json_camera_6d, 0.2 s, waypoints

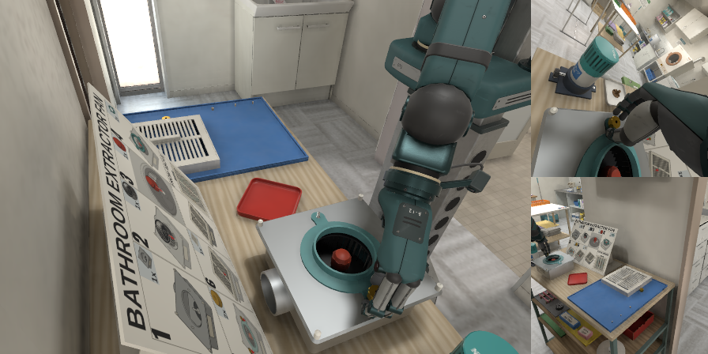R 148 153 449, -18 75 63, -29 57 -77, 27, tips 15 26 124, 22 68 125, 4 68 125. Base. Camera 496, 5 -77 -64
{"arm": {"position": [0.148, 0.153, 0.449], "rotation": [0.940, 0.319, -0.117, -0.291, 0.574, -0.766], "gripper": 0.027, "thumb": [0.015, 0.026, 0.124], "index": [0.022, 0.068, 0.125], "middle": [0.004, 0.068, 0.125]}, "base": [0.000, 0.000, 0.000]}

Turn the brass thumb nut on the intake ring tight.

{"arm": {"position": [0.152, 0.151, 0.449], "rotation": [0.715, 0.340, 0.612, 0.292, 0.650, -0.702], "gripper": 0.028, "thumb": [0.014, 0.024, 0.125], "index": [0.022, 0.068, 0.125], "middle": [0.004, 0.068, 0.125]}, "base": [0.001, 0.000, 0.000]}
